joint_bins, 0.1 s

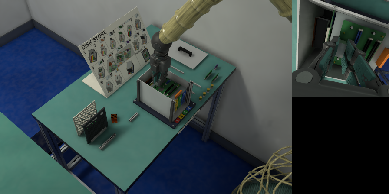R joints 134 1 -12 104 15 -31 101, 733 -336 156, 0 0 -100, -83 55 0, 17. Torso joints 695. Base. Camera 699 627 1187, 6 -63 -77, -99 -10 0

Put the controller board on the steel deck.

128 128 128 128 128 128 128 72 128 128 128 128
